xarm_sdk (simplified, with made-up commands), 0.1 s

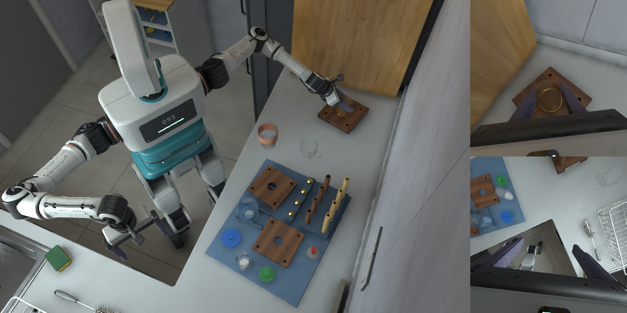R 429 -273 1095, 0 0 -100, 0 -100 0, 128. L 251 775 833, 26 61 -75, 92 -39 0, 59. Base. Camera 981 -167 2198, -49 23 -84, 55 83 -10
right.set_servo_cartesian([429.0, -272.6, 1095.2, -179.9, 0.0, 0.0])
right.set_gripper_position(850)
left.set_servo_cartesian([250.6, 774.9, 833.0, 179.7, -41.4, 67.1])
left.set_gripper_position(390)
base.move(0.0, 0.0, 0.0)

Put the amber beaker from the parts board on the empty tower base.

right.set_servo_cartesian([429.1, -272.0, 1095.2, -180.0, 0.0, 0.0])
left.set_servo_cartesian([249.5, 774.5, 830.1, 179.6, -41.3, 67.3])
left.set_gripper_position(503)
